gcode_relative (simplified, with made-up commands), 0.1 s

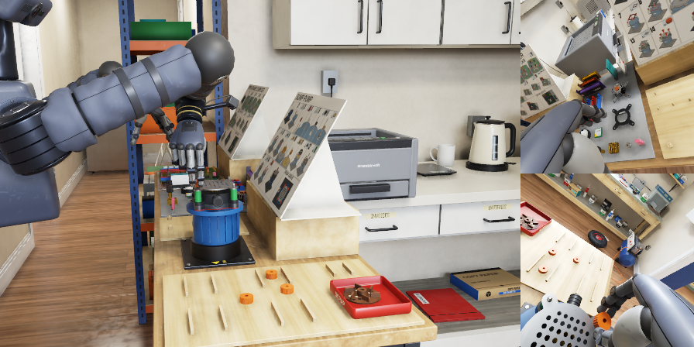R 420 -104 199, -1 -3 -100, -48 -88 3, 18, tips 15 27 124, 24 59 126, 6 61 125, -10 43 56, -22 41 51. L 471 305 240, 0 0 -100, -100 0 0, 96, tips 15 12 123, 21 -106 124, 4 -106 125, -13 -107 122, -28 -104 102. Base. Camera -62 -1149 446, 52 83 -20, 85 -53 -1

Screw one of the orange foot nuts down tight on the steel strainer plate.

T1 G91 G1 X-0.4 Y-1.6 Z0.0 A0.0 B0.0 C0.0 S3.1
